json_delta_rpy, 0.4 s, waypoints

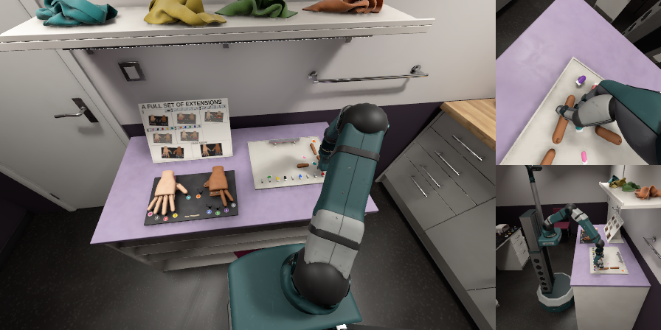R 563 -296 20, 59 -13 -80, -78 17 -60, 0, tips 48 39 120, 21 47 121, 6 40 64. Base. Head -9 52. Camera 15 162 781, 61 -9 -78, -15 -99 0

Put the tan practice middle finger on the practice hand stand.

{"arm": {"position": {"x": 0.1, "y": 0.0, "z": 3.1}, "thumb": {"thumb_x": -3.2, "thumb_y": 1.8, "thumb_z": 0.7}, "index": {"index_x": 0.1, "index_y": 0.0, "index_z": -0.4}, "middle": {"middle_x": 0.0, "middle_y": 0.0, "middle_z": -0.1}}, "base": {"forward": -0.1, "left": 0.0, "turn_left": 0.0}, "head": {"pan": 0.1, "tilt": 0.0}}
